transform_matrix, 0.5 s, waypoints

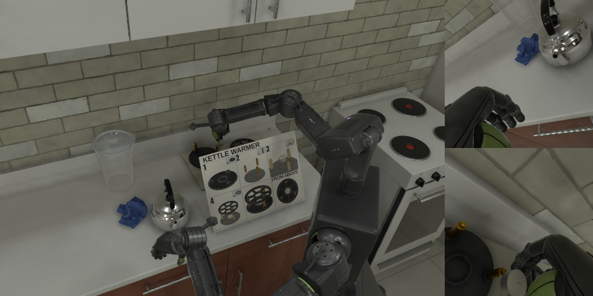R 548 -432 107, -19 -7 -98, 37 -93 0, 32, tips 15 24 125, 24 71 125, 6 71 125, -10 43 58, -22 41 52. L 491 211 130, -1 0 -100, -92 40 1, 42, tips 15 -18 124, 21 -75 126, 4 -76 125, -13 -76 122, -28 -78 109. Base. Camera 154 904 1206, 21 -75 -63, -95 -31 5
right matrix: 0.908 0.371 -0.194 0.548 0.363 -0.929 -0.074 -0.432 -0.208 -0.003 -0.978 0.107; gripper: 0.032; thumb: 0.015 0.024 0.125; index: 0.024 0.071 0.125; middle: 0.006 0.071 0.125; ring: -0.010 0.043 0.058; little: -0.022 0.041 0.052
left matrix: -0.403 -0.915 -0.009 0.491 -0.915 0.403 0.002 0.211 0.002 0.009 -1.000 0.130; gripper: 0.042; thumb: 0.015 -0.018 0.124; index: 0.021 -0.075 0.126; middle: 0.004 -0.076 0.125; ring: -0.013 -0.076 0.122; little: -0.028 -0.078 0.109
base: 0.000 0.000 0.000

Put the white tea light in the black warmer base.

right matrix: 0.811 0.560 -0.169 0.603 0.549 -0.828 -0.110 -0.408 -0.202 -0.003 -0.979 0.076; gripper: 0.017; thumb: 0.016 0.031 0.123; index: 0.023 0.067 0.124; middle: 0.006 0.068 0.124; ring: -0.010 0.042 0.058; little: -0.021 0.041 0.053
left matrix: -0.403 -0.915 -0.009 0.492 -0.915 0.403 0.002 0.212 0.001 0.009 -1.000 0.130; gripper: 0.043; little: -0.028 -0.077 0.109
